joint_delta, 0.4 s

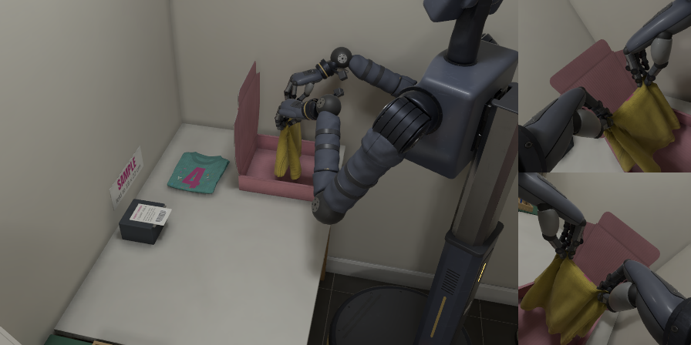R joints 33 22 -27 94 60 -61 -22, 593 -59 263, 15 32 -93, 59 73 35, 0, tips 14 39 124, 22 52 126, 3 55 126, -13 47 122, -28 49 109. L joints 21 13 -42 118 -15 -82 49, 536 52 263, 36 -7 -93, -93 -7 -35, 0, tips 19 -41 124, 23 -54 127, 7 -50 125, -13 -47 122, -28 -49 109. Torso joints 812. Base. Camera -366 1229 1264, 51 -58 -63, -75 -66 0

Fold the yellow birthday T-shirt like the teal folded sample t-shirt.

R534511506566490437579500t507540477i496474487m502486492r500500500l500500500 L551490508563538393472500t503462477i495528486m498510494r500500500l500500500 B500500500
